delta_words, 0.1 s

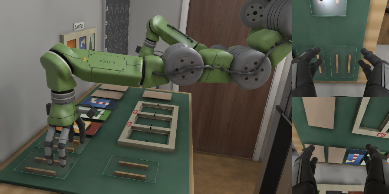R -13 341 1220, -28 96 -1, 2 0 -100, 126, tips 18 -74 147, 18 74 147, -18 74 147, -18 -74 147. L -195 408 630, 3 100 1, -18 1 -98, 104, tips 18 60 146, 18 -59 147, -18 -59 147, -18 59 147. Base. Camera 489, 2 35 94, 100 -7 0

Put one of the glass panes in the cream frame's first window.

R tipaway 0t500500500i500500500m500500500r500500500 L left 12 down 15 near 5 ccw 1 open 2t500500500i500498500m500498500r500502500 B500500500
